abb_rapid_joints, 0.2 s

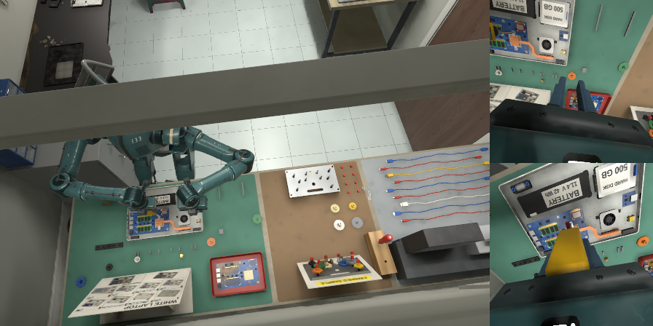R joints 96 -5 -88 86 96 -92 81, 368 118 173, 1 -1 -100, -19 98 -1, 42. L joints 89 75 -61 116 -78 114 -126, 358 353 263, 0 0 -100, -18 98 0, 22. Torso joints 380. Base. Camera 659 643 1529, -39 -9 -92, -14 99 -3
T_ROB_R: MoveAbsJ [96.4,-5.2,-88.3,86.4,95.5,-91.9,80.8], vmax, fine, tool0;
T_ROB_R: g_MoveTo 41.8;
T_ROB_L: MoveAbsJ [88.6,75.1,-61.4,115.6,-78.0,114.5,-126.5], vmax, fine, tool0;
T_ROB_L: g_MoveTo 21.9;
Set_torso [380.0];
Set_base [0.0,0.0,0.0];

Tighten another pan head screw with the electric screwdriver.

T_ROB_R: MoveAbsJ [96.3,-5.1,-88.3,86.3,95.6,-91.8,81.5], vmax, fine, tool0;
T_ROB_R: g_MoveTo 32.3;
T_ROB_L: MoveAbsJ [88.6,75.0,-61.4,115.5,-78.0,114.6,-126.5], vmax, fine, tool0;
